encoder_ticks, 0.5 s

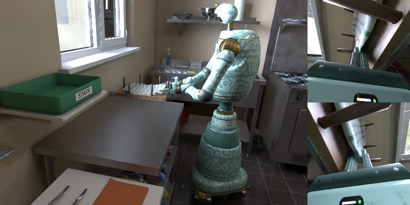R joints 26 25 -68 101 -31 -69 18, 505 -79 923, 98 9 -19, 19 1 98, 20. L joints 24 22 -68 100 -28 -84 23, 494 95 920, 98 9 -19, -19 -1 -98, 3. Torso joints 397. Base. Camera 157 1681 1413, 23 -91 -34, -97 -25 3
2344,2336,1277,3193,1696,1259,2247,20,2325,2295,1276,3182,1726,1093,2308,3,397,0,0,2048

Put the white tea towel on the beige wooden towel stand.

2344,2336,1277,3194,1696,1259,2247,20,2325,2295,1276,3183,1726,1092,2308,20,397,0,0,2048
